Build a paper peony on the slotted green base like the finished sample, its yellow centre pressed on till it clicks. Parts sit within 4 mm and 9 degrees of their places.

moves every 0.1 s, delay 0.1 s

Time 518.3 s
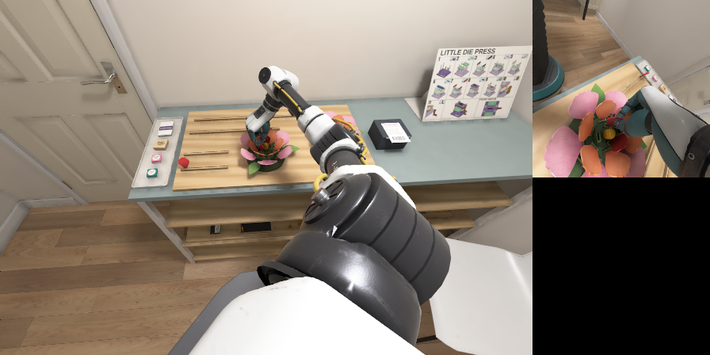C553 R496646401504600501409504459000t514541624i516554625m507545563r490543556l478542550e542592339 E447553

R500503498
hold
hold
hold
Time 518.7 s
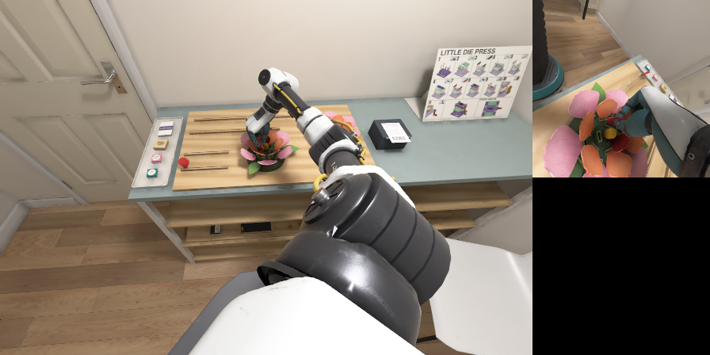C553 R496647401504600501409504459000t514541624i516554625m507545563r490543556l478542550e542593339 E447553

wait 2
Rt501504499i501496499
Rt500499500i500499500
R499499498t500498500i500502500
Rt500496500i499504500
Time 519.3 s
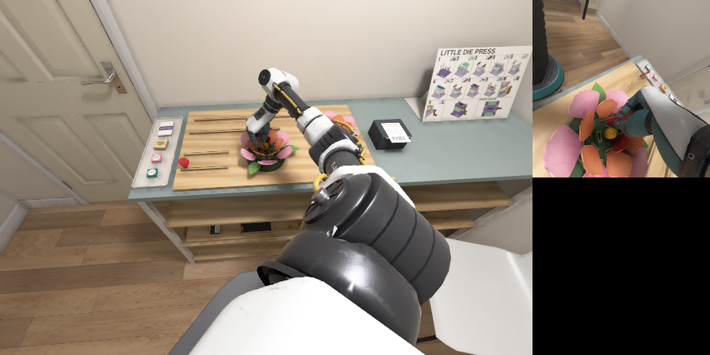C553 R496647401504600501409504459000t514540625i516555625m507545563r490543556l478542550e542593339 E447553

Rt500492500i499507500m500500502r500499502l500499501
R500498498m500497504r500497503l501498505
Ri500502500m500499507r500498506l500499504
Rt501499500m500500504r500499504l501498504
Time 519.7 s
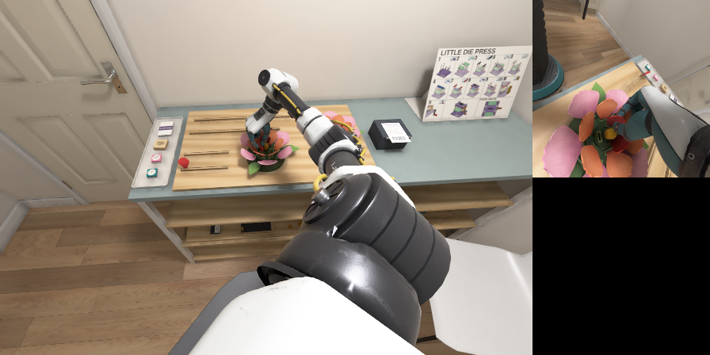C553 R496647401504600501409504459004t514533624i516561625m507543566r490541559l478540554e542593339 E447553

Rm500500503l501499504
Rm499500502r500500502l501500504
Rr500500502
Rm500500502r500500502l500500502
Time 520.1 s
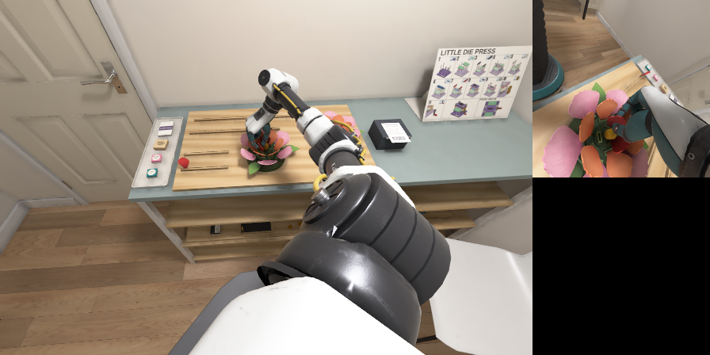C553 R496647401504600501409504459004t515533624i516560625m506543571r490540563l479539558e542593339 E447553

Rm500500502r500500502
R500496498i500501500m500500502r500500502
R498485497m500500502
R494471496500501500500t500499500i499502500m500501502r500500501
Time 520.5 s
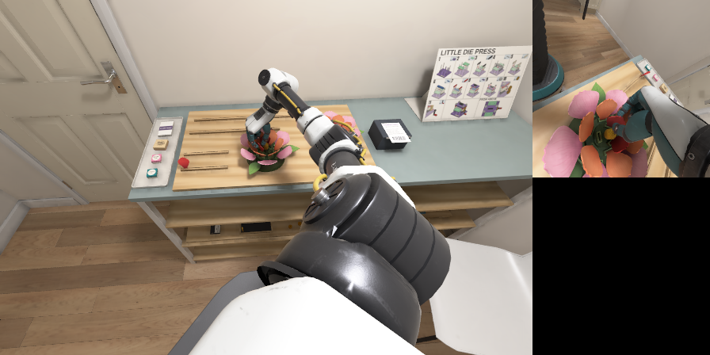C553 R496645401504600501409504459004t515533625i516561625m506543573r490540565l479539560e543592339 E447553

R489460496500506499500
R482458497498512498500t500499500
R473469498496521496500t500499500
R464485500495528496500
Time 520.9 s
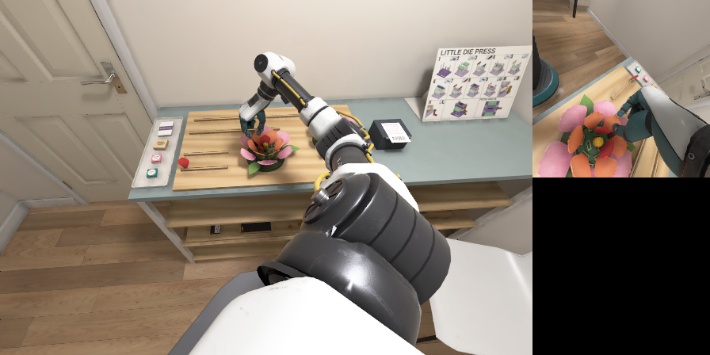C553 R489630400507600497403506475007t515532625i515563625m506544574r490540566l479539560e544589341 E447553

R459497500495533496500
R459501500495534497500
R461503499495534498500
R463504498496534498500
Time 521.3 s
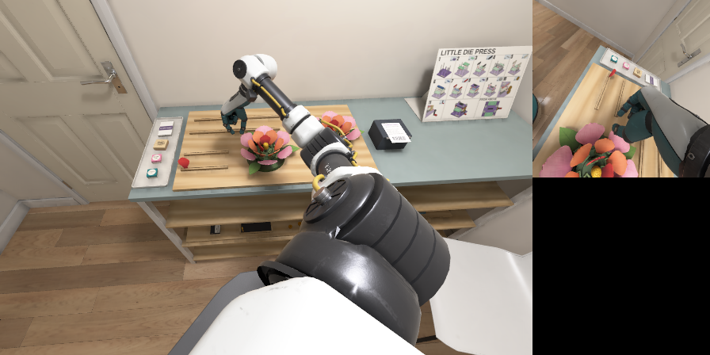C553 R473631400507599486403510520007t515531625i515563625m506544574r490540566l479539560e534597338 E447553

R464505497496534499500
R465505497496534500500
R466505496497533500500
R467505495497533501500
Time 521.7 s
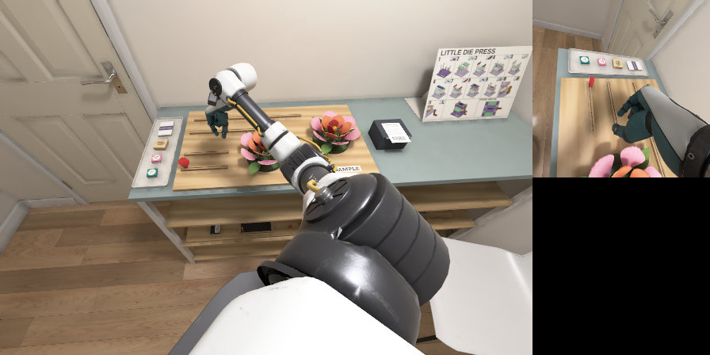C553 R458634399500598478422513562007t515531625i515563625m506544574r490540566l479539560e522604333 E447553

R468505494498534502500
R470505493498534502500
R471505491498534503500
R472506491498534503500
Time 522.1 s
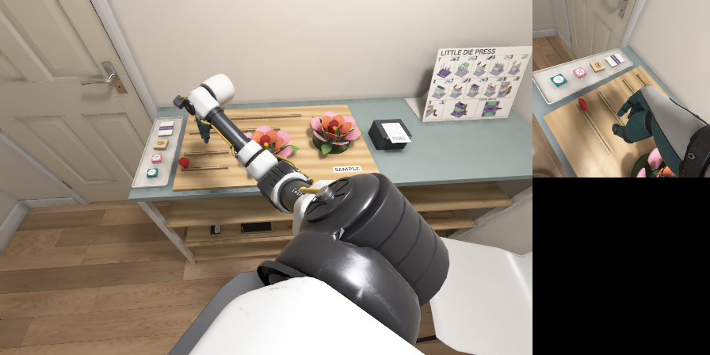C553 R445636397486596478459515590007t515531625i515563625m506544574r490540566l479539560e508611324 E447553

R472506490499533504500
R472507489499533504500
R474512488500533504500
R477516489500530504500
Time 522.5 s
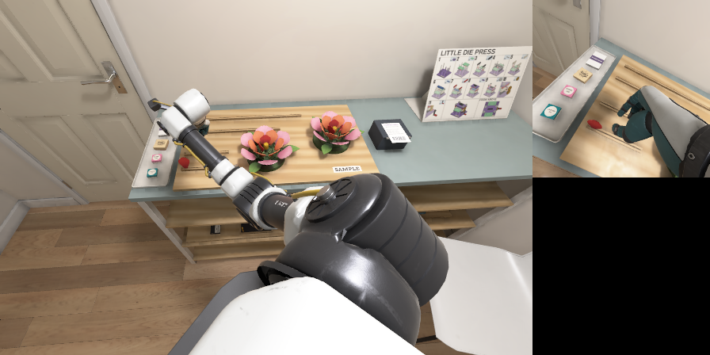C553 R433640394472595486503515599007t515531625i515563625m506544574r490540566l479539560e495613315 E447553

R486521492501519502500
R495523496500508501500
R500516499500502500500
R501505499
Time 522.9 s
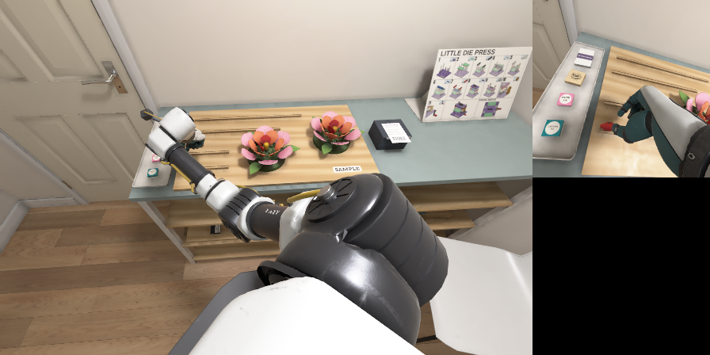C553 R430649392468594491520516597007t515531625i515563625m506544574r490540566l479539560e491614310 E447553

hold
hold
hold
R500499498502499502500
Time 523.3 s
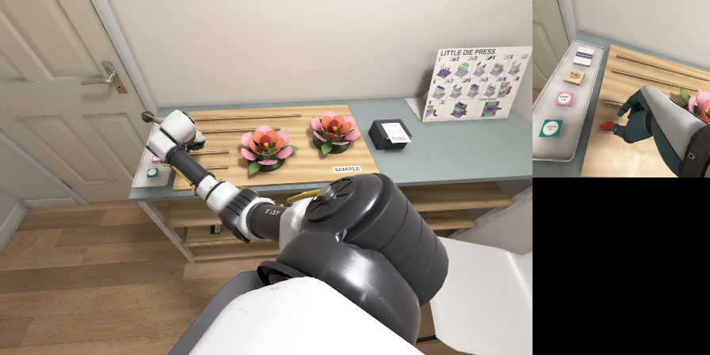C553 R429649392468594492520515597007t515531625i515563625m506544574r490540566l479539560e491614310 E447553

R500501498503498503500
R500505497502498502500
R498507496
R496508495
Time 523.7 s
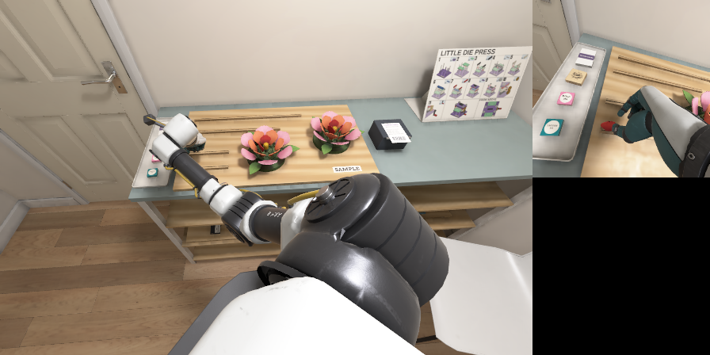C553 R429651392466594493517513598007t515531625i515563625m506544574r490540566l479539560e492616308 E447553

R496507496
R497506496
R498504497
hold
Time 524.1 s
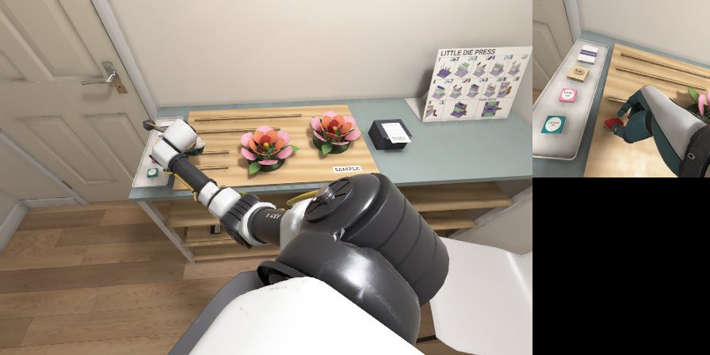C553 R428655391466594493517514598007t515531625i515563625m506544574r490540566l479539560e492616307 E447553

hold
hold
Rt500506500i500496500
hold
Rt500506500i501495500
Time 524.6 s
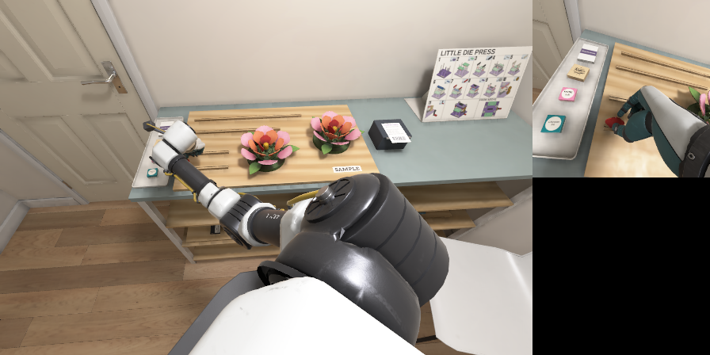C553 R427655391466594493517513598002t515535625i516560625m506544574r490540566l479539560e491616307 E447553

Rt500505500i501495500
Rt500505500i501495500
Ri500495500
Rt500500499i500495500
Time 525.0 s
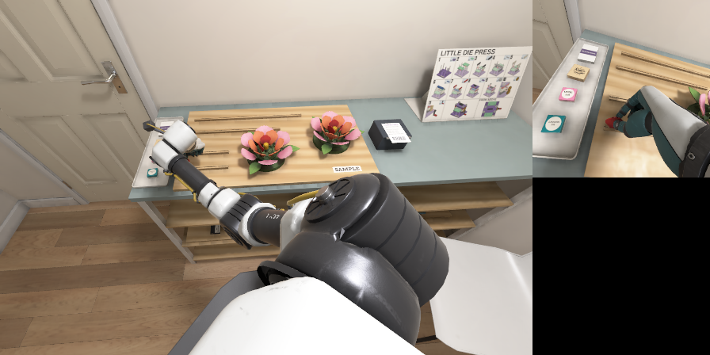C553 R427655391466594493517513598000t515539625i516554626m506544575r490540566l479539560e491616307 E447553

Rt500506498i500497499m500500499
Rt501510497i501494497m500500497r500501498l500501498
Rt501512497i501494497r500500497l501500497
R500498498i501493497m500500497r500500497l501501497
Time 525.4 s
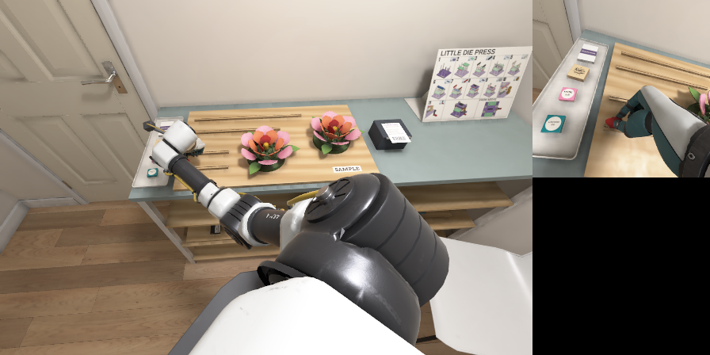C553 R427655391466594493517514598000t515540625i516553625m506544572r490541564l479539558e491616307 E447553

Rt501510497m500500497r500500497l501501497
R500498498501500500500t501509497m500500497r500500497
R499497497504500499500m500500497r500500497l500500498
R499489497505500498500
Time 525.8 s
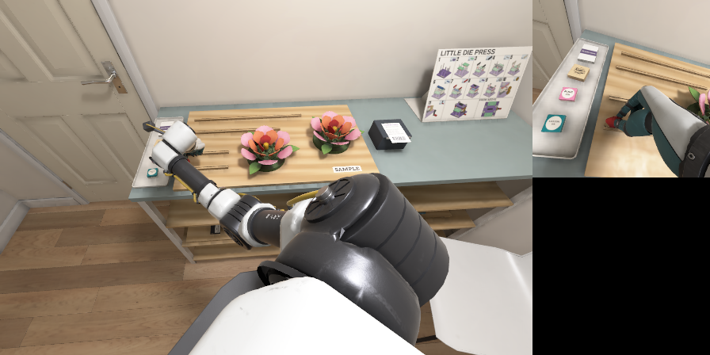C553 R427655390466594495518511598000t515541625i516554625m506544568r490540560l479540555e491617306 E447553

R499476497m500500497r500501497l500500498
R505466499
R514462501t501508497m500500497r500501498l500501498
R522467504
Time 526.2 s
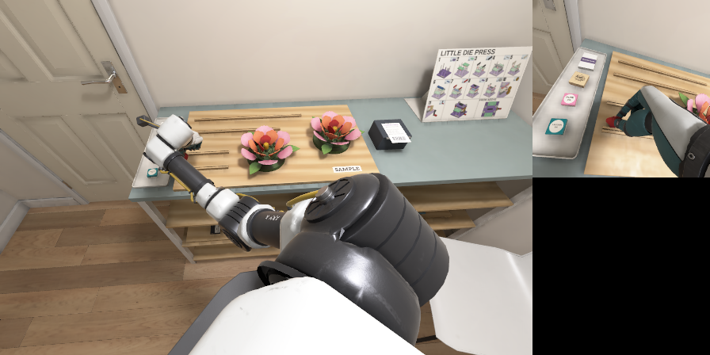C553 R430643391467594498518508598000t515542624i516554625m506544565r490541558l478541553e492616307 E447553

R526474505m500501498r500501499l500501498
R520484503
R510492500
Rm500500499r499501499
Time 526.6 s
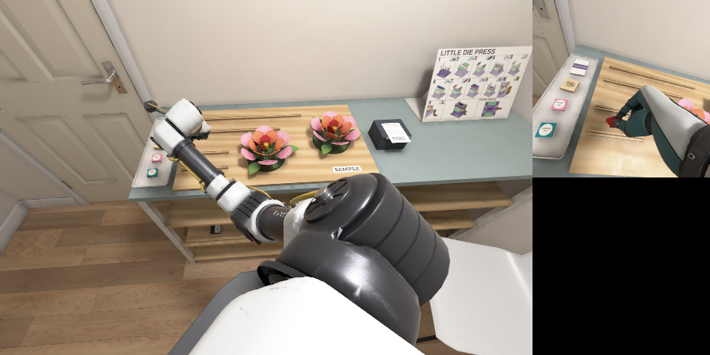C553 R437636392467594498518509598000t515542624i516554625m506545563r490542557l478542551e497617310 E447553

hold
hold
R504489504499509500500
R509479508497517500500
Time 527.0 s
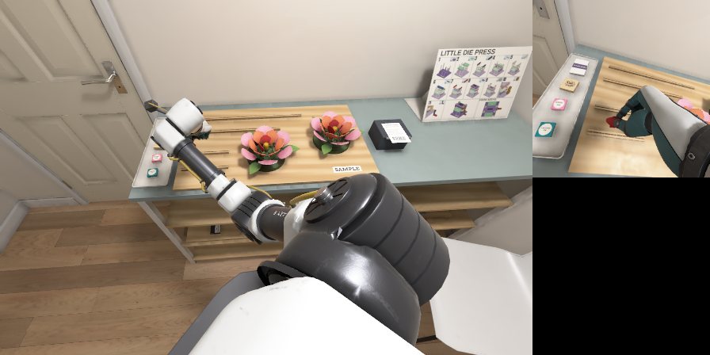C553 R438636393467594498522509597000t515542624i516554625m506545563r490543556l478542551e497616311 E447553

R512474510496521500500
R511476508495520500500
R507484505497514499500
R503492501
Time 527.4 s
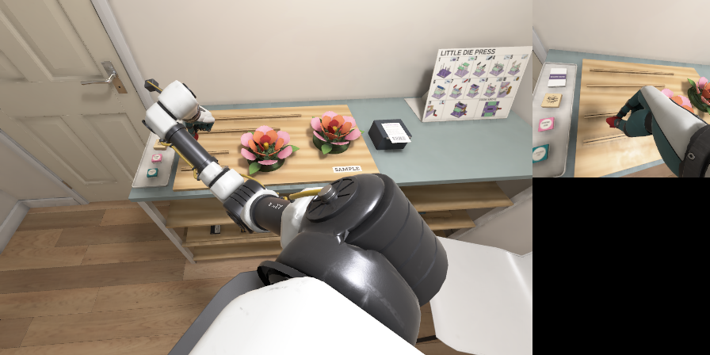C553 R442627397467594502546515588000t515542624i516554625m506545563r490543556l478542551e492611316 E447553

hold
hold
hold
B503503495
B509509486
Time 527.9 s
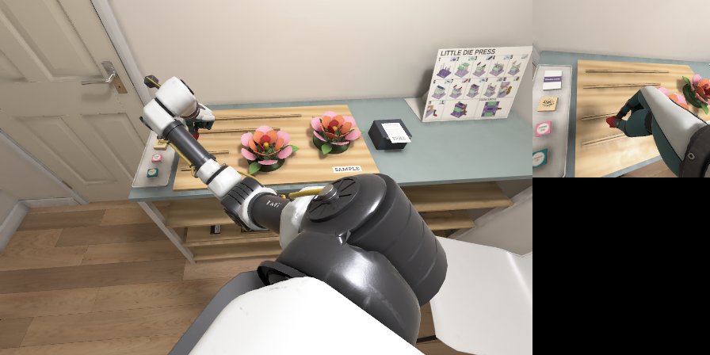C553 R442627397468595502547514587000t515542624i516554625m506545563r490543556l478542551e491611316 E447553

B516516475
B522522465
B528527457
R497499499500500500500 B533532449
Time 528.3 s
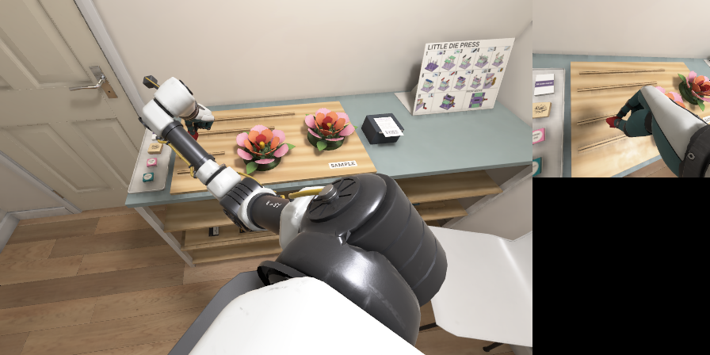C553 R441627396468595502547514587000t515542624i516554625m506545563r490543556l478542551e489611315 E447553

B538536442
B542540435
B546542430
B548544427
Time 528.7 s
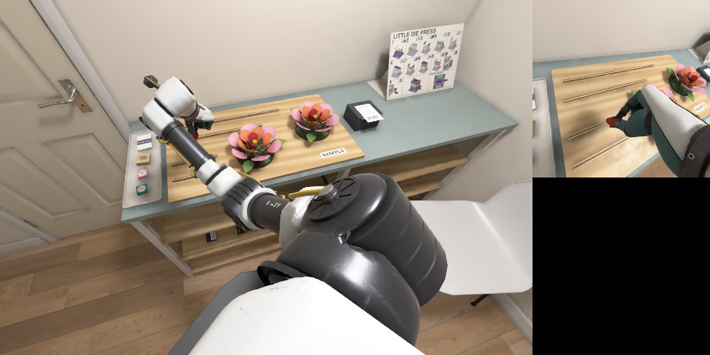C553 R441627397467594502547514587000t515542624i516554625m506545563r490543556l478542551e489611316 E447553

B550545425
Rt501507498i502491497 B551546423
B550545424
B548544427
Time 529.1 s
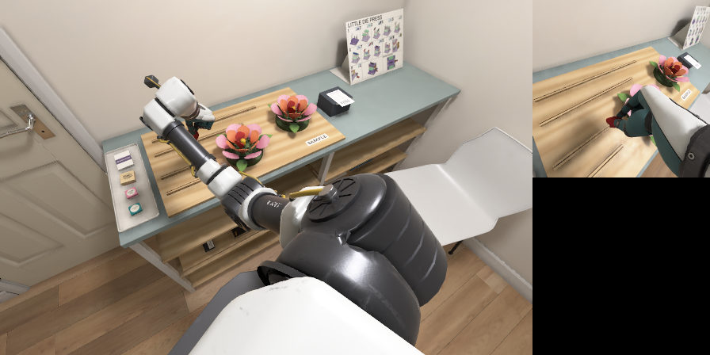C553 R442627397467595502547514587000t515541624i517554625m506545563r490543556l478542551e490611316 E447553

B545542431
B543539434
B539536440
B533531449
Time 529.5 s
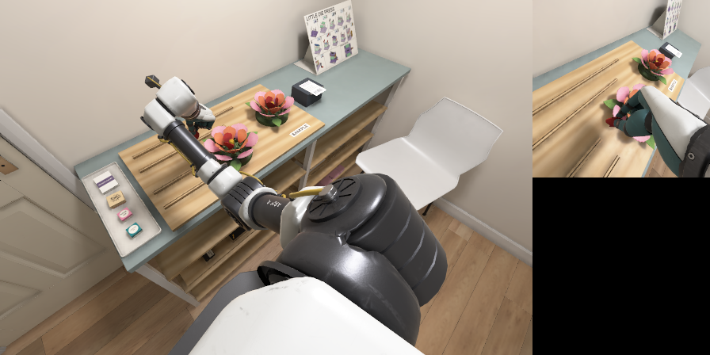C553 R442627397467595502547514587000t515541625i517554625m506545563r490543556l478542551e492611316 E447553

B528527456
B522522465
B516516475
B509509485
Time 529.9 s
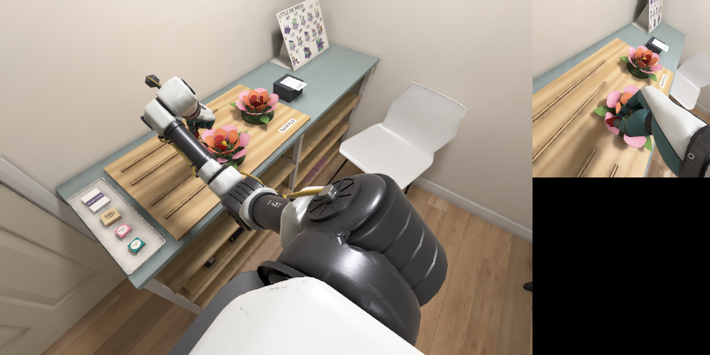C553 R443627397468595502547514587000t515541625i517554625m506545563r490543556l478542551e493611316 E447553

hold
hold
hold
hold
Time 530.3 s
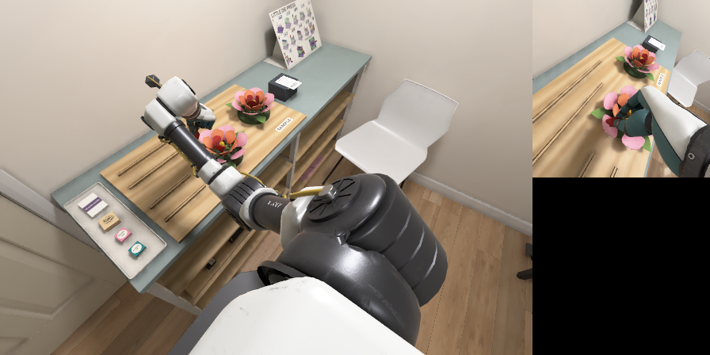C553 R442627397467594502547515587000t515541625i517554625m506545563r490543556l478542551e492611316 E447553

hold
hold
hold
R501498499
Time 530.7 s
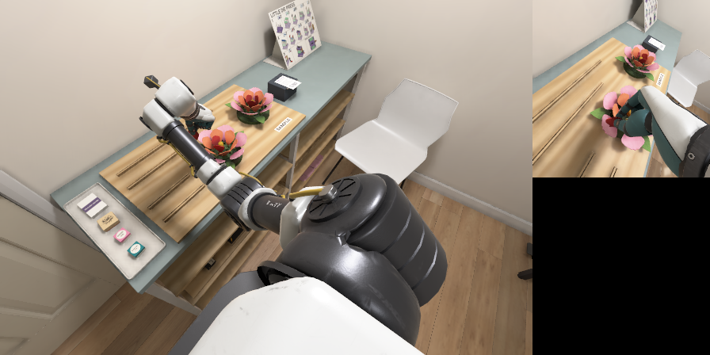C553 R442627397468595502547514587000t515541625i517554625m506545563r490543556l478542551e492611316 E447553

hold
hold
Rt502508498
R501498499500502500500
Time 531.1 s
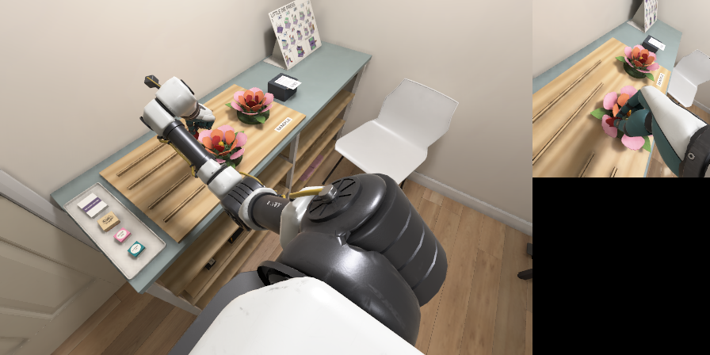C553 R442627397467595502547514587000t515541625i517554625m506545563r490543556l478542551e492611316 E447553

R508498503500510500500
R516498507501518499500
R522498510502525499500
R525499510502528499500
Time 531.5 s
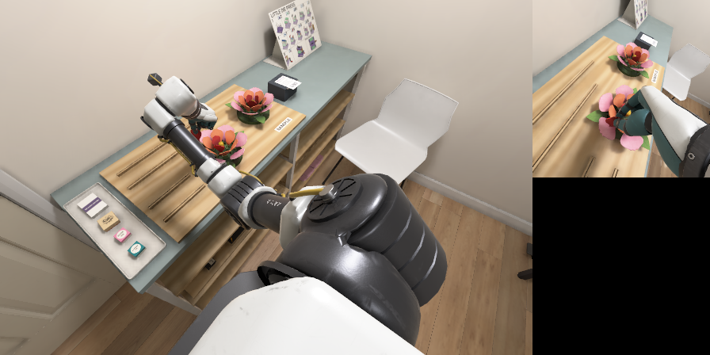C553 R446627399469595508561514578000t515541625i517554625m506545563r490543556l478542551e491609317 E447553

R526500510502530498500
R526501509502530498500
R525502507503530498500
R525507505503529498500
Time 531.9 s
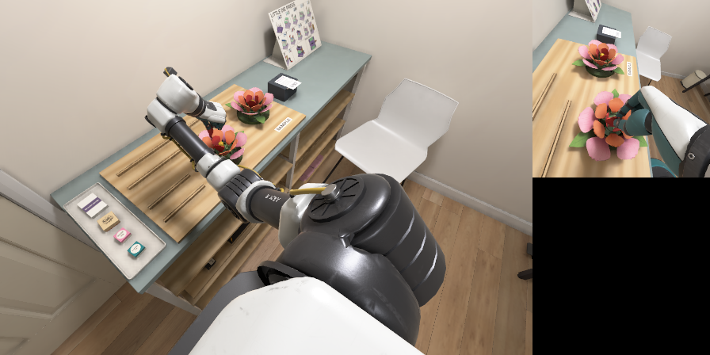C553 R457628404477595522588510546000t515541625i517554625m506545563r490543556l478542551e490606320 E447553

R521517504503525498500
R516527503502519499500
R509528501501511499500
R503522499
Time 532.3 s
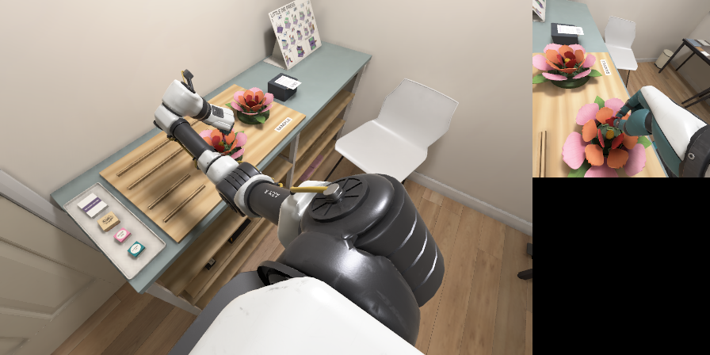C553 R465637407488594531598507517000t515541625i517554625m506545563r490543556l478542551e489604321 E447553

R500511498501500500500
hold
hold
hold
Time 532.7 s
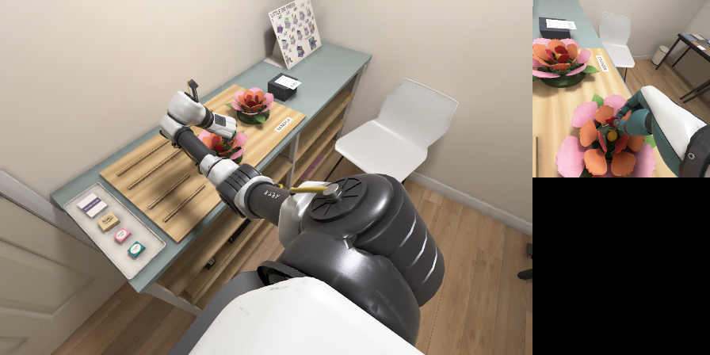C553 R465641407488594532599507515000t515541625i517554625m506545563r490543556l478542551e489605321 E447553

hold
R500499498499501501500
R500500498497502503500
R501500498497502504500
R501500498497502503500
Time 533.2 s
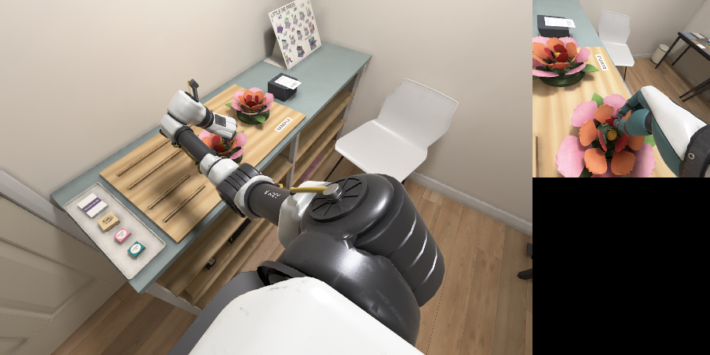C553 R465642407486595530599510514000t515541625i517554625m506545563r490543556l478542551e490604322 E447553

R501501497
R500501498500501501500
R500502498
R500502498
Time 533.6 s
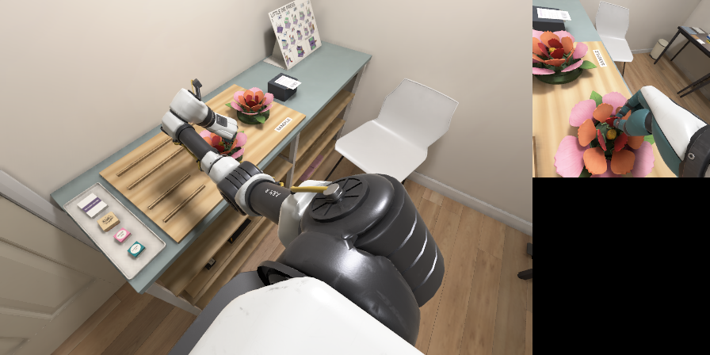C553 R465643406485595528599512512000t515541625i517554625m506545563r490543556l478542551e490604322 E447553

R500502498
R500502499
R500503499
R500503498
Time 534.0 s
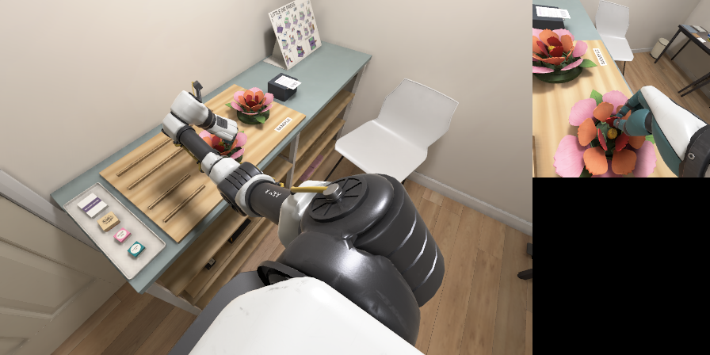C553 R465645406485595529599512512000t515541625i517554625m506545563r490543556l478542551e490605322 E447553

R500503498
R500502498
hold
hold
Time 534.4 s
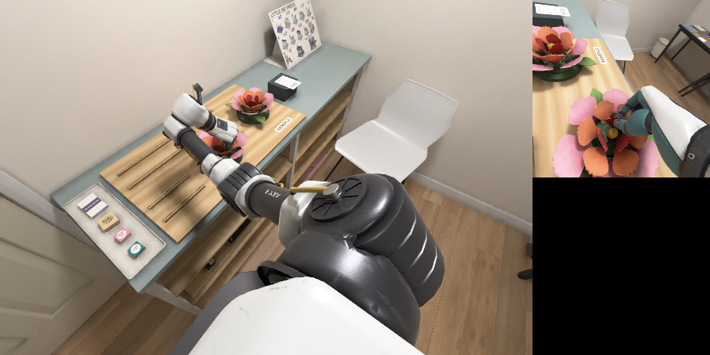C553 R465646406485595529599512512000t515541625i517554625m506545563r490543556l478542551e490605321 E447553

R501499499t502506498i500494498
Rt501502499i500498499
Rt500499500i500501500
Rt500497500i500503500
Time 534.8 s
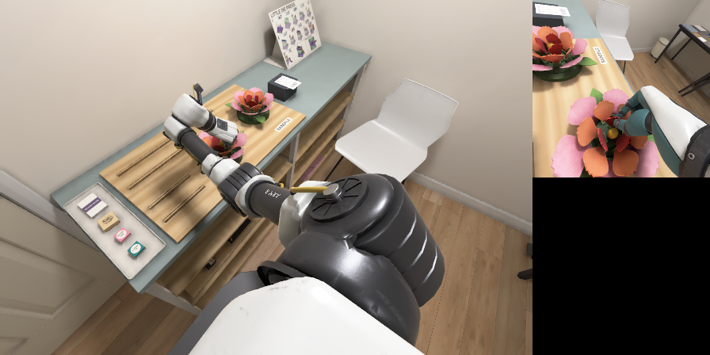C553 R465646406485595529599512512000t516541625i517554625m506545563r490543556l478542551e490605321 E447553

Rt500495500i500505500
Rt500491500i499508500m500499505r500500503l500499504
Rt500494500i499504500m500499504r500499504l500499503
Rm500499507r500498507l501498505
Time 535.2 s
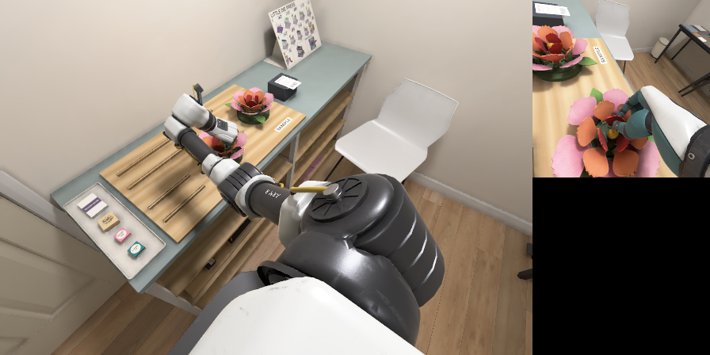C553 R465647406485595528599512512004t515534625i516561625m507544566r490543558l478541553e490605321 E447553

Rm500500504l500500503
Rm500501504r500501503l500501503
Rm500500502r500500502l500500502
Rm500500502r500500502
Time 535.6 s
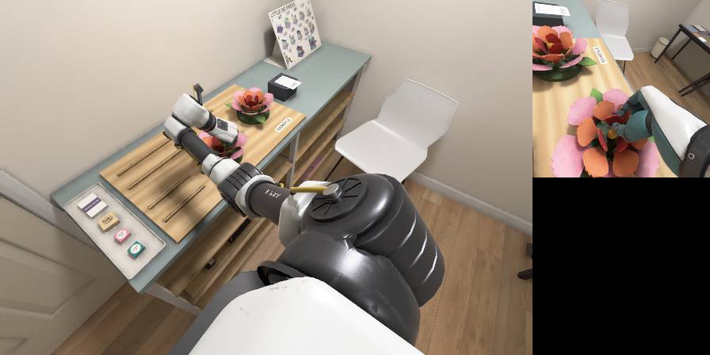C553 R465647406485595529599512512005t515533625i516561625m507544572r490541564l478540558e490605321 E447553

Rt499499500m500500502r500499502
Rl501500501
R502493497m500500502
R506483494l501500501
R509471493l500499501
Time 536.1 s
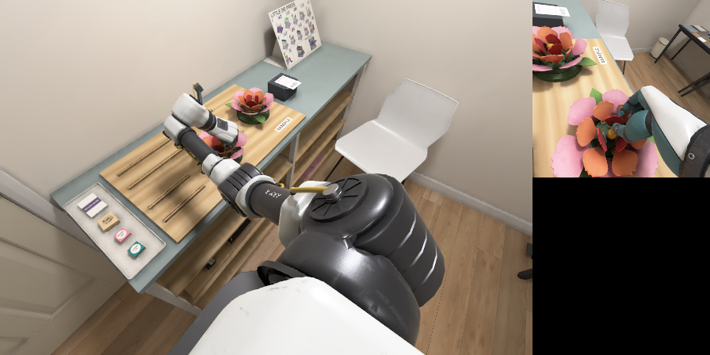C553 R466644406485595529599512512005t515532625i516561625m507544574r490541566l479540559e491606321 E447553

R509462494
R506461496t500488500i499512500
R503467497t500476500i499524500
R500479498t500467500i499533500
